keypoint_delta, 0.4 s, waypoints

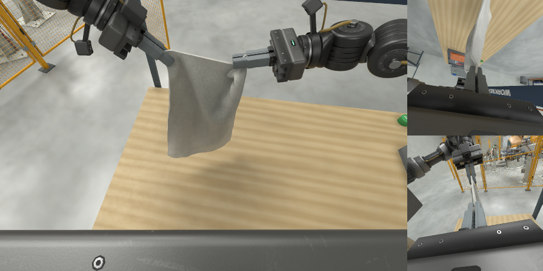R 74 278 362, -99 17 0, 0 0 100, 3. L -76 268 360, 70 71 0, 0 0 100, 3. Base. Head 0 58. Camera 819, 0 85 53, 100 0 0

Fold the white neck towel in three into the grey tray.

R478533500500501506500501497 L499500501501500495501500504 B500500500
